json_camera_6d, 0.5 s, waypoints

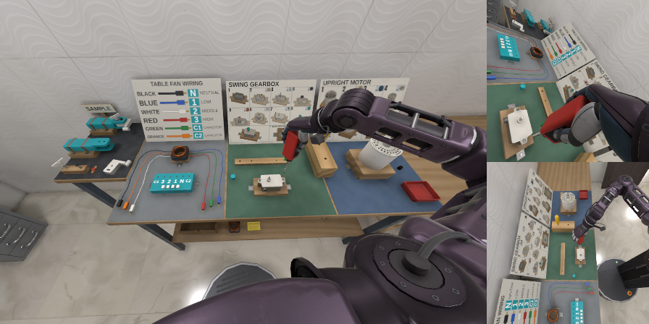R 154 -57 516, 0 61 79, -59 -64 49, 36, tips 12 14 104, 19 62 105, 3 62 105, -11 63 102, -23 57 92. Base. Head -17 52. Camera 1450, 0 -61 -79
{"arm": {"position": [0.154, -0.057, 0.516], "rotation": [-0.804, 0.471, -0.364, -0.595, -0.640, 0.486], "gripper": 0.036, "thumb": [0.012, 0.014, 0.104], "index": [0.019, 0.062, 0.105], "middle": [0.003, 0.062, 0.105], "ring": [-0.011, 0.063, 0.102], "little": [-0.023, 0.057, 0.092]}, "base": [0.000, 0.000, 0.000], "head": [-0.297, 0.909]}

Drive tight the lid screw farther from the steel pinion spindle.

{"arm": {"position": [0.154, -0.051, 0.515], "rotation": [-0.804, 0.474, -0.359, -0.595, -0.637, 0.490], "gripper": 0.021, "thumb": [0.015, 0.056, 0.086], "index": [0.017, 0.038, 0.097], "middle": [0.004, 0.049, 0.101], "ring": [-0.010, 0.055, 0.101], "little": [-0.023, 0.057, 0.092]}, "base": [0.000, 0.000, 0.000], "head": [-0.296, 0.909]}
